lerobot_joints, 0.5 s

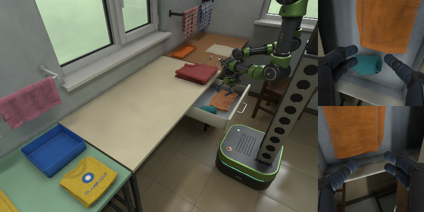R joints -26 -16 96 10 -101 26, 317 -107 149, 29 0 -96, 96 0 29, 44, tips 0 -31 146, 12 30 147, -12 30 147. L joints -28 -14 95 11 -101 28, 319 90 149, 29 0 -96, -96 0 -29, 45, tips 0 32 146, 12 -30 147, -12 -30 147. Torso joints 722. Base. Camera 16 1336 979, 46 -64 -62, -82 -57 -3
{"right_j1.pos": -25.6, "right_j2.pos": -15.7, "right_j3.pos": 95.7, "right_j4.pos": 9.9, "right_j5.pos": -101.1, "right_j6.pos": 25.8, "right_grip.pos": 35, "right_thumb_x.pos": 0.0, "right_thumb_y.pos": -31.4, "right_thumb_z.pos": 145.7, "right_index_x.pos": 11.5, "right_index_y.pos": 30.0, "right_index_z.pos": 146.6, "right_middle_x.pos": -11.5, "right_middle_y.pos": 30.4, "right_middle_z.pos": 146.6, "left_j1.pos": -28.4, "left_j2.pos": -14.4, "left_j3.pos": 94.8, "left_j4.pos": 10.9, "left_j5.pos": -100.9, "left_j6.pos": 28.3, "left_grip.pos": 36, "left_thumb_x.pos": 0.0, "left_thumb_y.pos": 31.6, "left_thumb_z.pos": 145.9, "left_index_x.pos": 11.5, "left_index_y.pos": -30.5, "left_index_z.pos": 146.6, "left_middle_x.pos": -11.5, "left_middle_y.pos": -30.3, "left_middle_z.pos": 146.7, "t1.pos": 722.0, "forward.pos": 0.0, "left.pos": 0.0, "turn_left.pos": 0.0}

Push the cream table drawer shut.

{"right_j1.pos": -26.1, "right_j2.pos": -18.6, "right_j3.pos": 101.4, "right_j4.pos": 9.1, "right_j5.pos": -101.8, "right_j6.pos": 26.6, "right_grip.pos": 40, "right_thumb_x.pos": 0.0, "right_thumb_y.pos": -34.7, "right_thumb_z.pos": 145.7, "right_index_x.pos": 11.5, "right_index_y.pos": 33.6, "right_index_z.pos": 146.6, "right_middle_x.pos": -11.5, "right_middle_y.pos": 32.4, "right_middle_z.pos": 146.5, "left_j1.pos": -28.0, "left_j2.pos": -20.9, "left_j3.pos": 103.6, "left_j4.pos": 10.3, "left_j5.pos": -102.5, "left_j6.pos": 28.2, "left_grip.pos": 27, "left_thumb_x.pos": 0.0, "left_thumb_y.pos": 25.2, "left_thumb_z.pos": 143.8, "left_index_x.pos": 11.5, "left_index_y.pos": -25.6, "left_index_z.pos": 145.6, "left_middle_x.pos": -11.5, "left_middle_y.pos": -25.4, "left_middle_z.pos": 145.7, "t1.pos": 722.0, "forward.pos": 0.0, "left.pos": 0.2, "turn_left.pos": 0.0}
